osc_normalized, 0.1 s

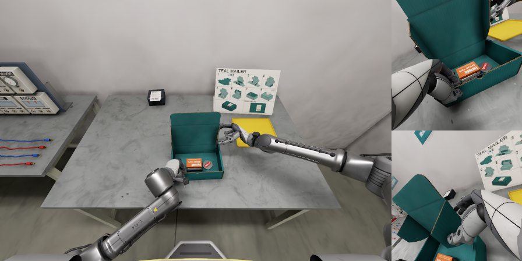R 618 -114 177, -4 92 -38, 100 5 1, 62, tips 12 10 134, 26 89 136, 7 88 135, -11 43 71. L 462 61 69, 3 -26 -96, -100 -4 -2, 0, tips 18 -44 133, 26 -57 134, 7 -57 134, -11 -57 131. Base. Head 0 49. Camera 129 -2 779, 66 0 -76, 0 -100 0

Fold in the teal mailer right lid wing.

[0.009, 0.038, 0.011, 0.000, 0.000, 0.000, -0.03, 0.000, 0.000, 0.000, 0.000, 0.000, 0.000, 0.000, 0.000, 0.000, 0.000, 0.000, 0.000, 0.000, 0.000, 0.000, 0.000, 0.000, 0.000, 1.00, 0.000, 0.000, 0.000, 0.000, 0.000, 0.000, 0.000, 0.000, 0.000, 0.000, 0.000, 0.000, 0.000, 0.000, 0.000, 0.000, 0.000]
